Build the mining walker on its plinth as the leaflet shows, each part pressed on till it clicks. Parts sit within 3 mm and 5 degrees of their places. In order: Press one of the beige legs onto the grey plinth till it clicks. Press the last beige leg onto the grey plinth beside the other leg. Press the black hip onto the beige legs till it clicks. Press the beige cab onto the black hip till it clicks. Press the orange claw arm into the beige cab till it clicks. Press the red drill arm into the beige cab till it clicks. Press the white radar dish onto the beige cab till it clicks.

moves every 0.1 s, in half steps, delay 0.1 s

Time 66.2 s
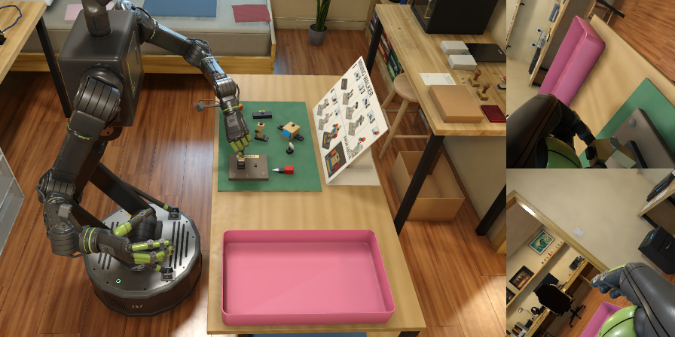C546 R449718408585496552551491415096t515488623i521606624m504606625r487607622l472604602e365753467 L500769529539591489497513599009t514470623i515436624m506455563r490457556l478458551e454735627

L502528502i506533484
L502532504502498502500
L502534504
hold
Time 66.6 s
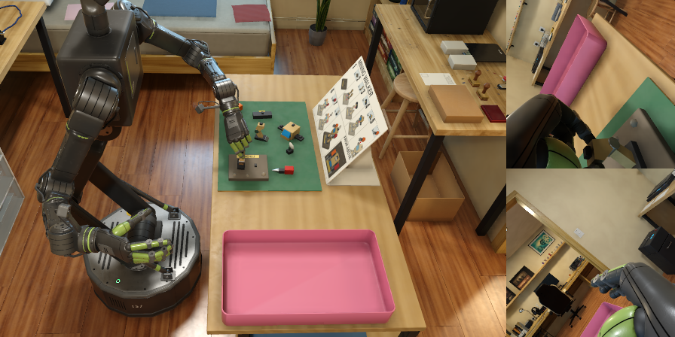C546 R449718408585495552551491415096t515488623i521606624m504606625r487607622l472604602e365753467 L501769529540591489496514599009t512469623i515436624m506455563r490457556l478458551e454736627

hold
L498534508498500496500
L492534512492500490500
L492534512496500494500
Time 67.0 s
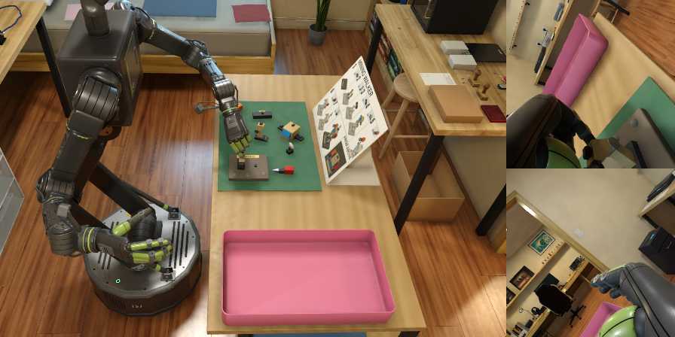C546 R449718408585495552551491415096t515488623i521606624m504606625r487607622l472604602e365753467 L501769529543590487496516599009t512469623i515436624m506455563r490457556l478458551e452736627

L498530508
L502520506
L500512506506502506500
L500502504506504506500
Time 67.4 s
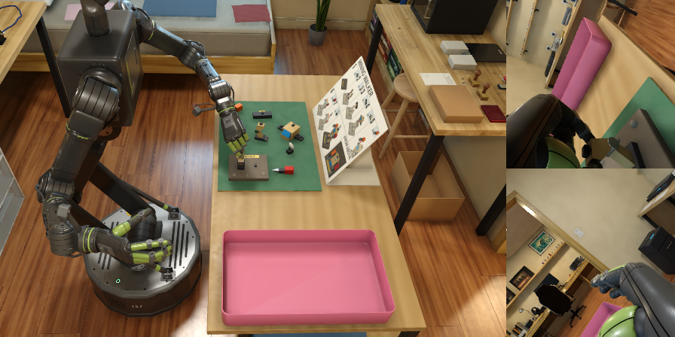C546 R449718408585495552551491415096t515488623i521606624m504606625r487607622l472604602e365753467 L500769529546587485497519598008t511468622i515434625m506455563r490457556l478458551e450738629

L500494504506504506500
L500492502
L500492502
hold
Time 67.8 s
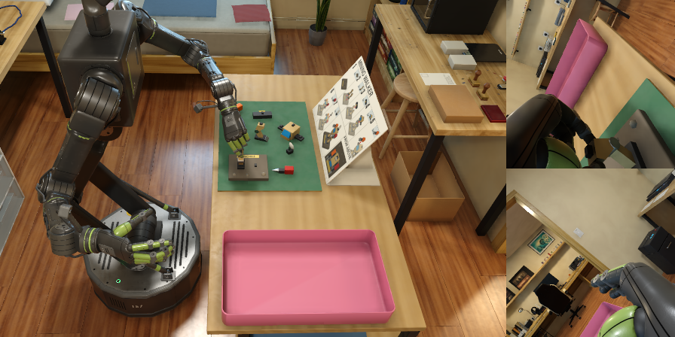C546 R450718408585496552551491415096t515488623i521606624m504606625r487607622l472604602e365753467 L499768529543589486499516599008t514469623i516435625m506455563r490457556l478458551e452736629

hold
L500496502
hold
Lt504467485
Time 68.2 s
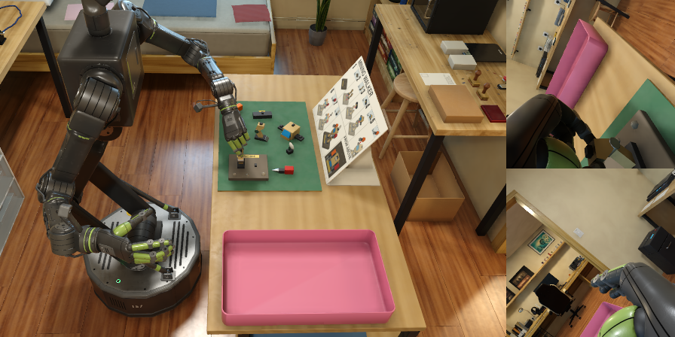C546 R450718408585496552551491415096t515488623i521606624m504606625r487607622l472604602e365753467 L499768529543589487499516599008t514469623i516435625m506455563r490457556l478458551e452735629

hold
L502504502498498502500
L506516504494492506500
L506522504494492506500
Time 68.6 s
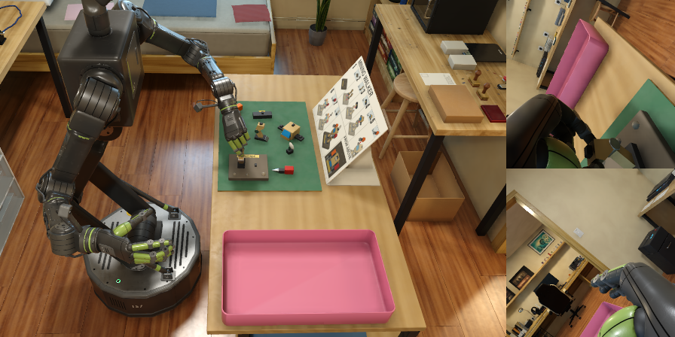C546 R450718408585496552551491415096t515488623i521606624m504606625r487607622l472604602e365753467 L500768529542590486498516599008t512469623i516435625m506455563r490457556l478458551e452736629

L504522504
L502526504500498502500
L502530502502498502500
L504530502t509468486i507535483
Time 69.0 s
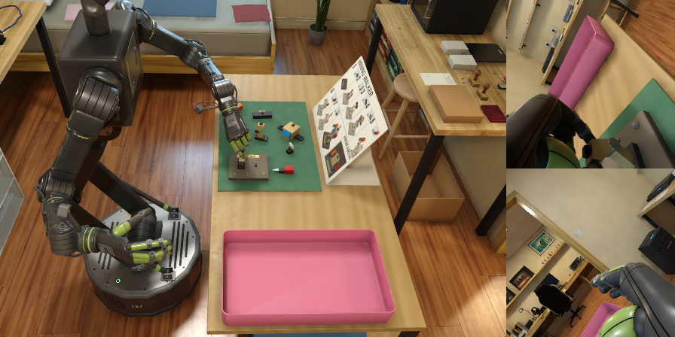C546 R449718408585495552551491415096t515488623i521606624m504606625r487607622l472604602e365753467 L500769529541590484494520598008t510468622i515435625m506455563r490457556l478458551e451737629

L504530504
hold
hold
hold
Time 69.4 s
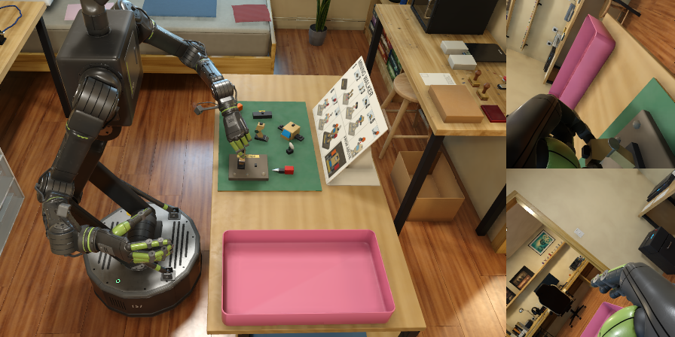C546 R449718409585495552551491415096t515488623i521606624m504606625r487607622l472604602e365753467 L501769529542589484493521598008t510468622i515435625m506455563r490457556l478458551e451737629

L496534506498500494500
L490538510492500486500
L490536510496500492500
hold
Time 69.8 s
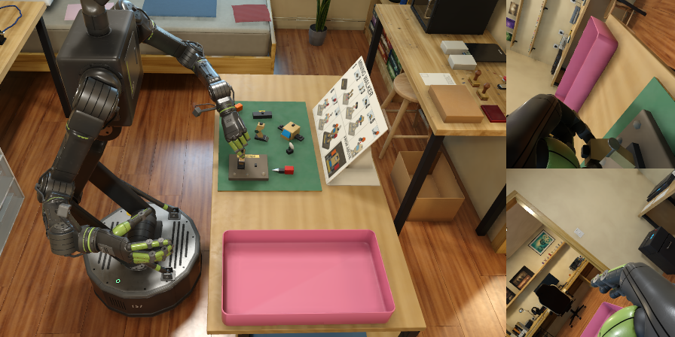C546 R449718408585495552551491415096t515488623i521606624m504606625r487607622l472604602e365753467 L500770530549585480495526597007t509467622i515434625m506455563r490457556l478458551e446740631

L502522506
L502512506506502506500
L502502504506504508500
L500494502506504508500
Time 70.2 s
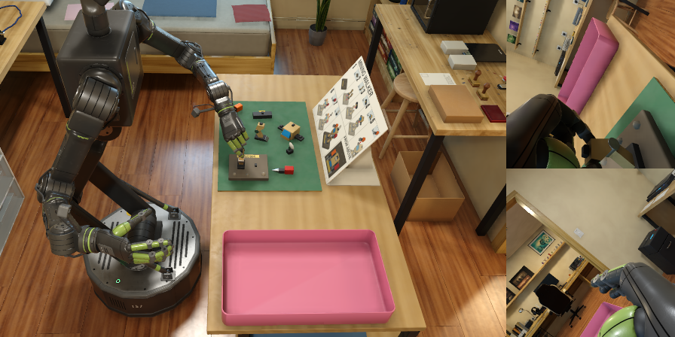C546 R449718408585495552551491415096t515488623i521606624m504606625r487607622l472604602e365753467 L500769530548586481495525597008t510468622i515434625m506455563r490457556l478458551e447740631

L500492502
L500492502
L498492502t505467485i507534484
hold
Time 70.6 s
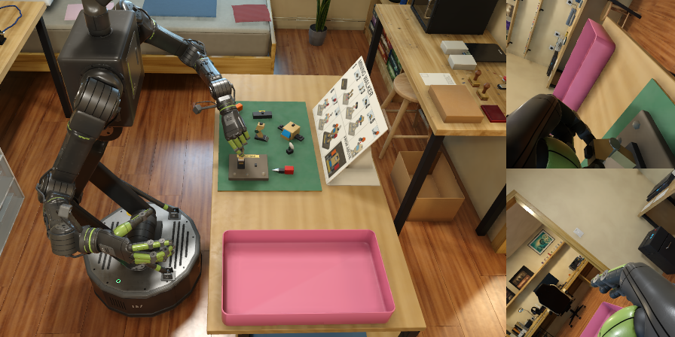C546 R450718408585496552551491415096t515488623i521606624m504606625r487607622l472604602e365753467 L500768530544588482496522598009t513469623i515436625m506455563r490457556l478458551e449737631

L500498502
hold
Lt505468486i506533484
L500502502t505470487i506532485
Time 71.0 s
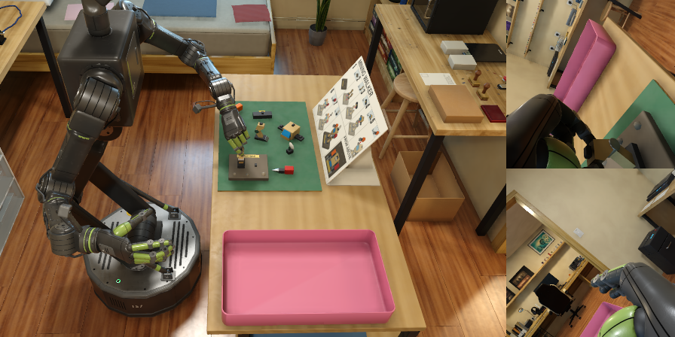C546 R450718408585496552551491415096t515488623i521606624m504606625r487607622l472604602e365753467 L500768530545588482496522597008t512469623i515435625m506455563r490457556l478458551e449737631

L500504502t503477492i504525491
Lt501492498i500509498
Lt500501500i499499500
Lt501503500i500497500
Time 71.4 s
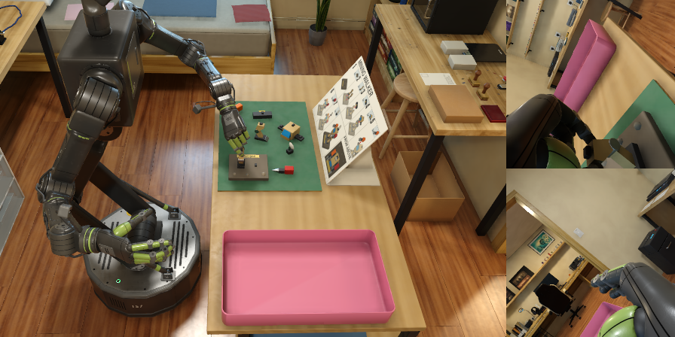C546 R449718408585496552551491415096t515488623i521606624m504606625r487607622l472604602e365753467 L499768530545588482496522597009t511470623i515435625m506455563r490457556l478458551e449737631

L500500502t500504500i500495500
Lt502509501i500492500m500501505r500501502l501502502
Lt502508501i500495500m500502507r500502506l501503503
Lt502505501m500501507r500501504l500502505
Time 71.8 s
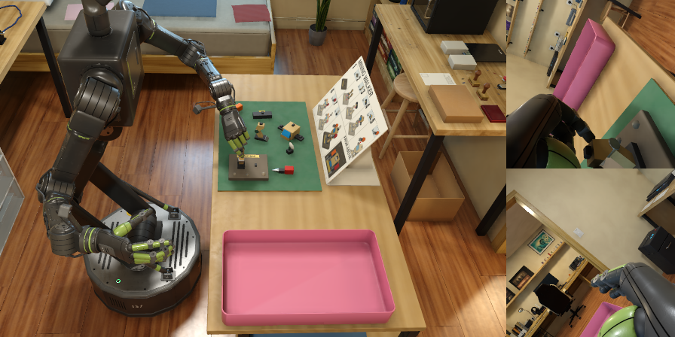C546 R450718408585496552551491415096t515488623i521606624m504606625r487607622l472604602e365753467 L500769530545588482496522597020t513477624i515427625m506456566r490458558l479460552e449738631

Lt502501500m500500506
L500492502m500499504r500500502l501500503
L500486502502500500500t501500500m500499503l501500502
L500484500512502502500r500500502
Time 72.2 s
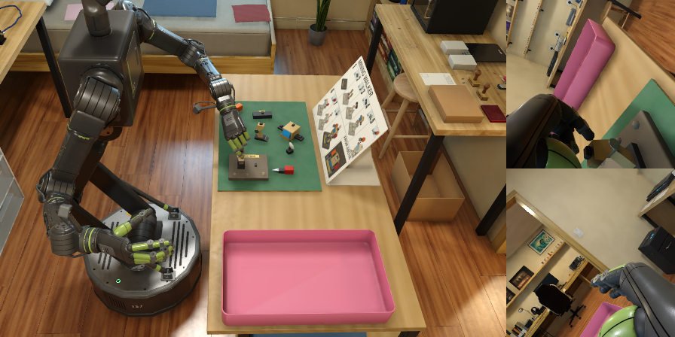C546 R450718408585496552551491415096t515488623i521606624m504606625r487607622l472604602e365753467 L500768530545588482496522597023t515480624i515426625m506457573r490459561l478461557e449737631

L500486498522502505500r500500502l500500502
L500484498528502505500r500500502
L500486498526502505500r500500502
L500492498516502503500
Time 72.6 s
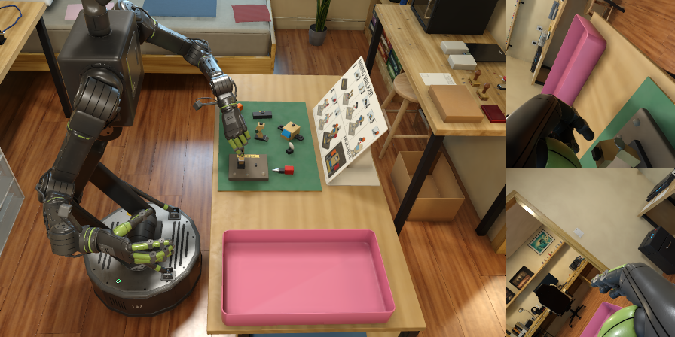C546 R450718408585496552551491415096t515488623i521606624m504606625r487607622l472604602e365753467 L499765530542591494497508600024t515480624i515426625m507456574r490459564l479461559e455734627

L500498498r500501501
hold
hold
Lt500495500i500505500
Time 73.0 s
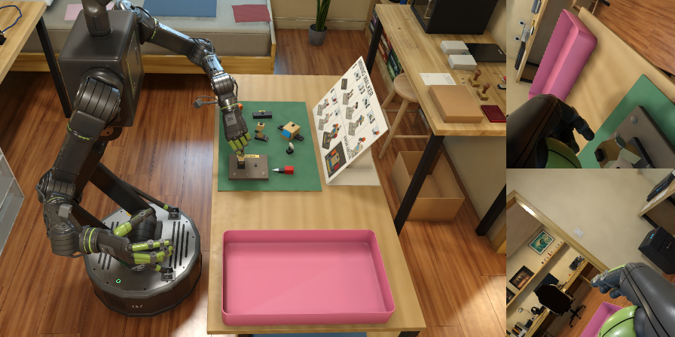C546 R450718408585496552551491415096t515488623i521606624m504606625r487607622l472604602e365753467 L500764529541591500498501600024t515480624i515426625m507456574r490460566l479461559e458732624

Lt500489500i500511500
Lt500497500i500503500
Lt501487497i502512497m500500498r500500498l500499499
Lt500497500i500504500m499500500r500500501l501500500
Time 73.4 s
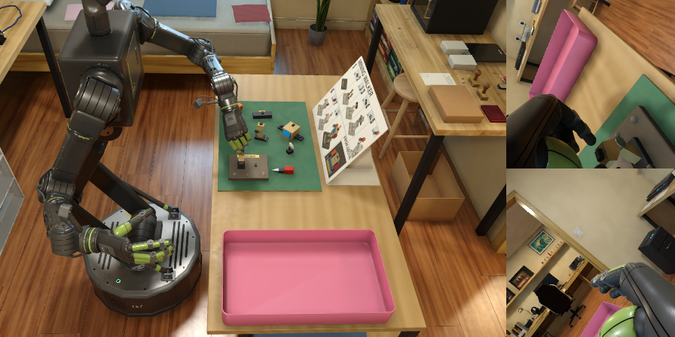C546 R450718408585496552551491415096t515488623i521606624m504606625r487607622l472604602e365753467 L500764529541591500498501600013t515473624i515434625m507456574r490460566l479461559e458732624

Lt500499501i500502501m500500501r500500501
Lt499501502l500500501
Lt501490498i501510497m500500499r500500499l500500499
Lt500499500i500501500m499500500r500501500l500499500
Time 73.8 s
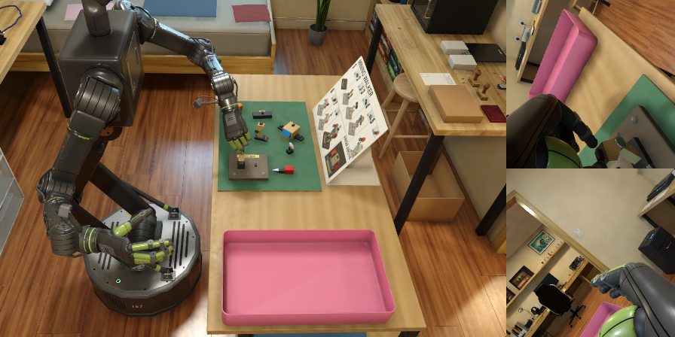C546 R450718408585496552551491415096t515488623i521606624m504606625r487607622l472604602e365753467 L500764529541591500498501600007t515469624i516438625m507456574r490460566l479461560e458732624

Lr500500501l501500500
Li499495501m500500501r500500501l500500501
Li499498500
hold
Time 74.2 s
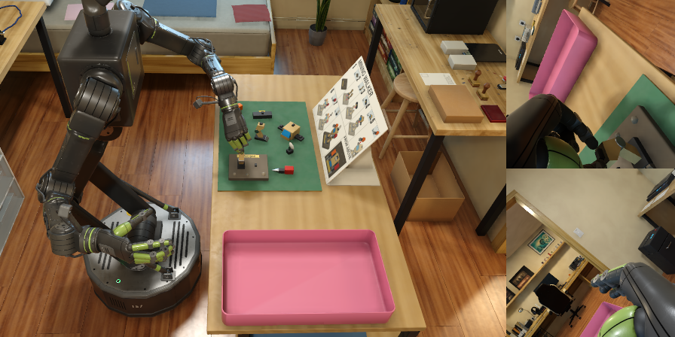C546 R450718408585496552551491415096t515488623i521606624m504606625r487607622l472604602e365753467 L500764529541591500498501600006t515468624i515438625m506456574r490460567l479461560e458732624

hold
L500508502
L502518502
L504522502500502500500
L502526502
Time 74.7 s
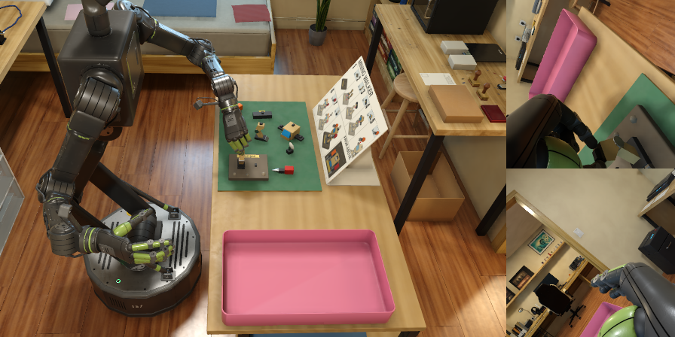C546 R450718408585496552551491415096t515488623i521606624m504606625r487607622l472604602e365753467 L500766529541591500498501600006t514469624i515438625m506456575r490460567l478461560e458732624

L502526502t504500500
L502526502i500502500
Lt507495500i501504499m500500499r500500499l500500499
L500524504t506491499i501508498m500500498r500500498l501500498
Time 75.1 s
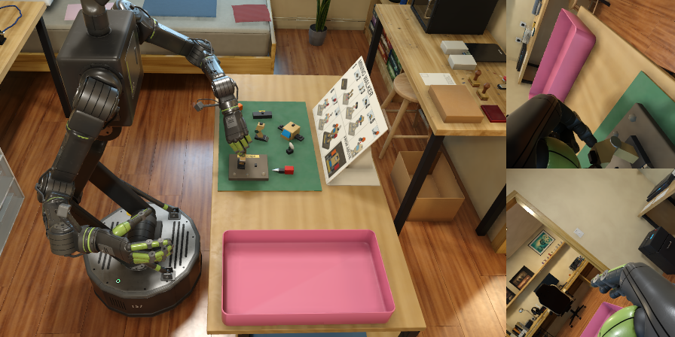C546 R449718408585495552551491415096t515488623i521606624m504606625r487607622l472604602e365753467 L500768529542591500498501600011t512472624i515435626m506456575r490460566l478461560e457733624

Lt501488497i502510497m500500497r500500497l501500497
Lt500488497i502512497m500500497r500500497
Lt500487497i502513497m500500497r500500497l500500498
L500512504t500487497i502515496m500500497l500500498
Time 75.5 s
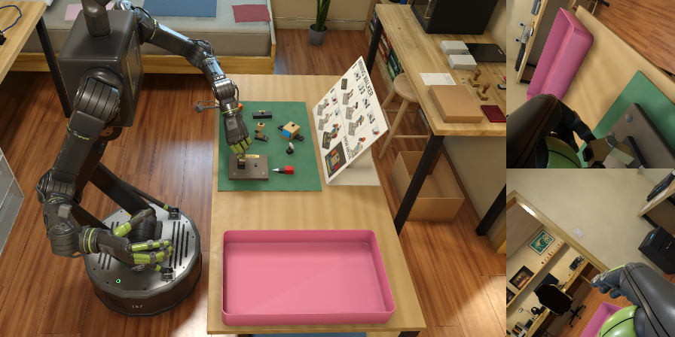C546 R449718408585496552551491415096t515488623i521606624m504606625r487607622l472604602e365753467 L501769529542591499499501600011t513471624i515434626m506456571r490460563l479461557e457733624

L502514504t501486496i503516495m500500497r500499498l500499498
L502514506t501485496i503517495m500500497r500499498l500499498
Lt502483495i503517495m500500497r500499498l500499498
L500508504t502482495i503519494r500499498
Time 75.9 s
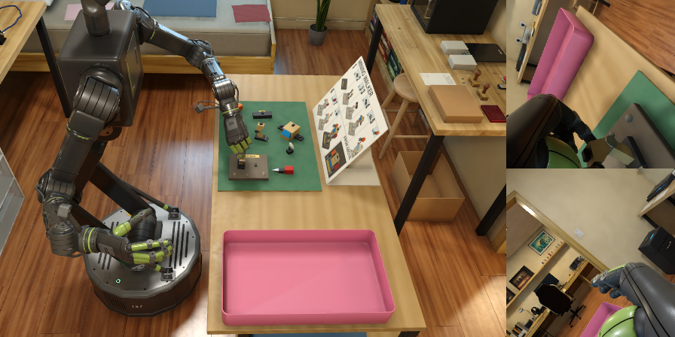C546 R449718408585495552551491415096t515488623i521606624m504606625r487607622l472604602e365753467 L501769529542591499498502600010t512471624i515435626m506456568r490460561l479460555e457733624

L498504504t501481494m500500498r500499498l500499498
L498498504t501480494i503521493m500500498
L498494504t501479493i503522492r499499498
hold
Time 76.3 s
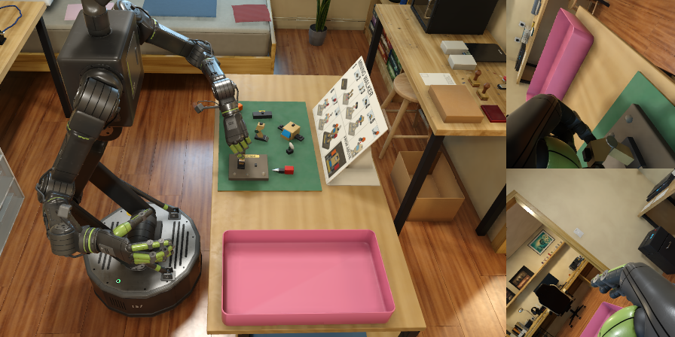C546 R450718408585496552551491415096t515488623i521606624m504606625r487607622l472604602e365753467 L500769529541591499498501600010t512471624i515435626m506456565r490458558l478459552e457733624

Lt501478493m500499499r500499498l500500499
hold
hold
Lt501479493i504521493m500500499
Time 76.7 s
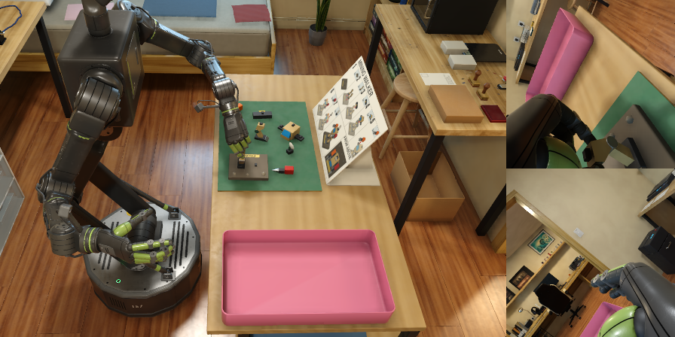C546 R450718408585496552551491415096t515488623i521606624m504606625r487607622l472604602e365753467 L500768529541591500498501600010t511470624i515435625m507455564r490457556l478459551e457733624

Lt500487496i502514496
Lt500496499i501505499
Lt500501500i499499500m500500501
Lt500503500i500497500
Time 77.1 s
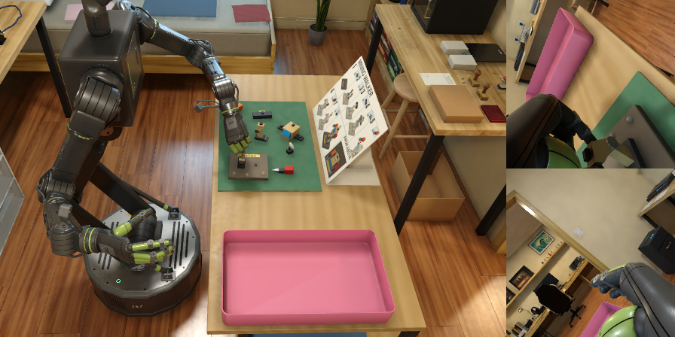C546 R450718408585496552551491415096t515488623i521606624m504606625r487607622l472604602e365753467 L500768529541591500498501600011t511471624i515435626m507455563r490457556l478459551e457733624

Lt500504500i500495500
Lt502509500i500491500m500501505r500500503l500500503
Lt503507500i500494500m500500506r500501504l500501503
Lt503504500i500498500m500500506r500502507l501502506
